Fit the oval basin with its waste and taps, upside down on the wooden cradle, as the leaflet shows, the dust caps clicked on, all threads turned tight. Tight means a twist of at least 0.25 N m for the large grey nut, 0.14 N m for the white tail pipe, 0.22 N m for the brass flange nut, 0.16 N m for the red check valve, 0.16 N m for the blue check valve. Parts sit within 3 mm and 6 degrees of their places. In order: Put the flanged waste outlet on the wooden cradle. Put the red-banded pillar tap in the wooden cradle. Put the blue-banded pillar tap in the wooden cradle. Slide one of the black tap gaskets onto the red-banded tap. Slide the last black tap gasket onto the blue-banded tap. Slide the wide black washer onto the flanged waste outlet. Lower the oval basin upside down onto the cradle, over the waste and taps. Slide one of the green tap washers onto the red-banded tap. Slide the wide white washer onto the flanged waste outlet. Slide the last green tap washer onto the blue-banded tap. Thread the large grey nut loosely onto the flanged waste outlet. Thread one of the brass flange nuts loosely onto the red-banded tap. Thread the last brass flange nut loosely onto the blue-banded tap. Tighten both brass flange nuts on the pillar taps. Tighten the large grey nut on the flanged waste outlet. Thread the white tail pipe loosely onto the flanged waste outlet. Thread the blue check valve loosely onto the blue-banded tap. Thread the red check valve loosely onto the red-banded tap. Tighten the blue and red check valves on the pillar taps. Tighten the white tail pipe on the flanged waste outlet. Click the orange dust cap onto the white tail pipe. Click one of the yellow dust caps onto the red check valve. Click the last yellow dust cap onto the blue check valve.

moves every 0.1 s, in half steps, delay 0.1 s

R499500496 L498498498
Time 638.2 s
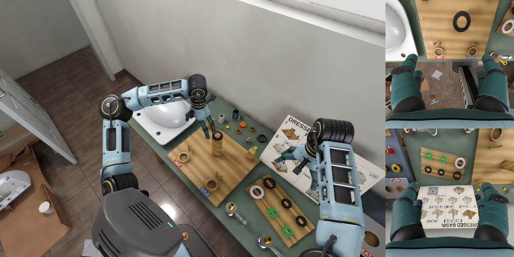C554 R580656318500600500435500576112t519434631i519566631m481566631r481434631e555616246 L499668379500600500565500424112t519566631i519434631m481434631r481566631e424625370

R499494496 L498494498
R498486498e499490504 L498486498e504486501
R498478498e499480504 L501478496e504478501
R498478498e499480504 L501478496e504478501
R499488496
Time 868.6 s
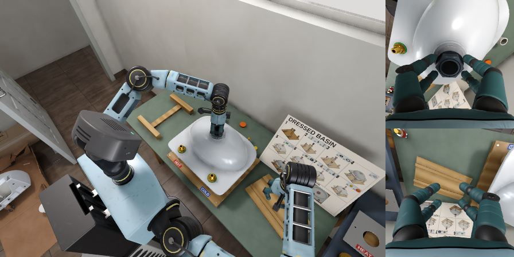C554 R568688304500600500423500564033t518475631i519525631m481524631r481475631e538645234 L520685385500600500504500600047t518531631i519468631m481468631r481532631e445615397

L498498502500358500500
L498498500500398500500
L496500499500444500500
hold
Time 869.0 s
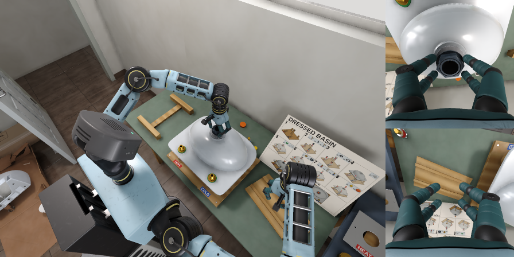C554 R568688304500600500423500564033t518475631i519525631m481524631r481475631e538645234 L520685385500600500436500577047t518531631i519468631m481468631r481532631e445612394

hold
hold
hold
L496498501t500489500i500512500m500512500r500488500
L496498501500504500500
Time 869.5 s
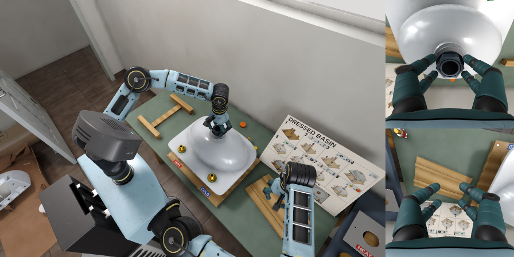C554 R568688304500600500423500564033t518475631i519525631m481524631r481475631e538645234 L520685385500600500433500574046t518531631i519469631m481468631r481532631e445612394

L496498501500506500500t500489500i500512500m500512500r500488500
L498500502500508498500t500495498i500509497m500509497r500491497
L498500502500510498500t500486494i500523490m500523490r500477490
L498500500500520500500t500477489i500536481m500535481r500465481e502502498
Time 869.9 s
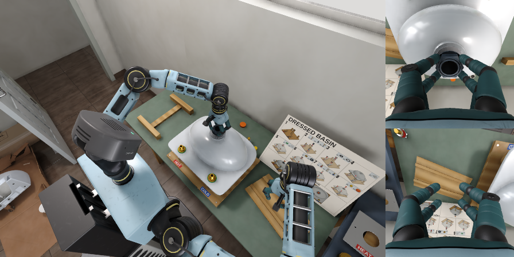C554 R568688304500600500423500564033t518475631i519525631m481524631r481475631e538645234 L520685385500600500435500576031t518523631i519476631m481476631r481524632e445612394

L498498500500558500500t500476490i500537481m500536481r500464481
L496498499500600500500i500536481
L496498501500632500500t500478491
L496498501500646500500t500475489i500539477m500539478r500461478
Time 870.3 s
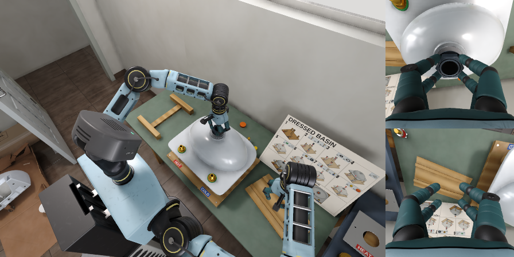C554 R568688304500600500423500564033t518475631i519525631m481524631r481475631e538645234 L520685385500600500467500594029t519522630i519477631m481477631r481523631e445614397

L496500501500650500500i500540477
L496498499500650500500t499475489
L496498501500650500500m500539477r500461477e504524517
L496498501502650500500
